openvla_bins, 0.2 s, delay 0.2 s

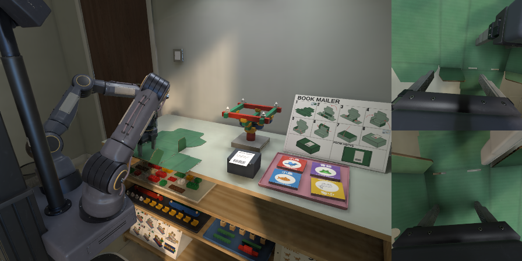R -259 105 1279, -10 88 46, 56 -33 76, 86. L -273 7 1389, 4 96 27, -57 24 -79, 110. Base. Camera 579, -4 -93 -37

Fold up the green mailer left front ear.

128 128 128 128 128 128 199 128 128 128 128 128 128 254 128 128 128
